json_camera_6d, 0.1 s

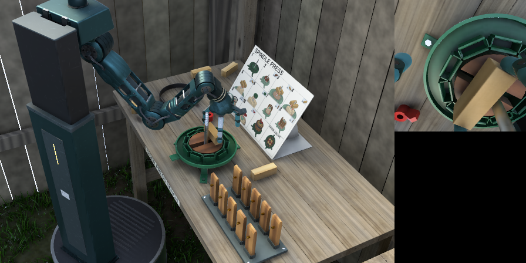R 89 -11 1894, -1 78 63, -90 26 -34, 119, tips 0 -74 152, 56 32 153, -57 33 154. Base. Camera 1302, 1 -78 -63
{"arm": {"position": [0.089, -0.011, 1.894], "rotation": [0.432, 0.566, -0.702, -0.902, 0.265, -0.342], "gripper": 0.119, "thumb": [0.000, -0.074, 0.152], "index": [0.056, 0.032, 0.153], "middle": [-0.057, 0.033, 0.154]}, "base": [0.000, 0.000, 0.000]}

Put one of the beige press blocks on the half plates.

{"arm": {"position": [0.090, -0.010, 1.895], "rotation": [0.432, 0.569, -0.700, -0.902, 0.263, -0.342], "gripper": 0.105, "thumb": [0.000, -0.074, 0.152], "index": [0.048, 0.028, 0.154], "middle": [-0.050, 0.029, 0.154]}, "base": [0.000, 0.000, 0.000]}
